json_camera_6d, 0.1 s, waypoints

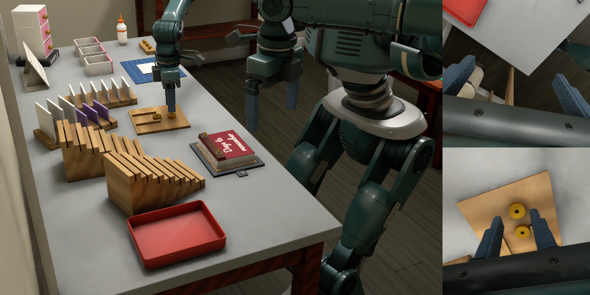R -143 -122 1421, 0 86 51, 22 50 -84, 38. L 97 -64 949, 0 87 50, 67 -37 64, 110. Base. Camera 1464, 0 -86 -51
{"right": {"position": [-0.143, -0.122, 1.421], "rotation": [0.976, -0.109, 0.188, 0.217, 0.503, -0.837], "gripper": 0.038}, "left": {"position": [0.097, -0.064, 0.949], "rotation": [-0.741, -0.335, 0.582, 0.671, -0.368, 0.643], "gripper": 0.110}, "base": [0.000, 0.000, 0.000]}

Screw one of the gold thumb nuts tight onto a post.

{"right": {"position": [-0.142, -0.122, 1.420], "rotation": [0.977, -0.106, 0.185, 0.213, 0.505, -0.837], "gripper": 0.038}, "left": {"position": [0.097, -0.064, 0.949], "rotation": [-0.741, -0.335, 0.582, 0.671, -0.368, 0.643], "gripper": 0.110}, "base": [0.000, 0.000, 0.000]}
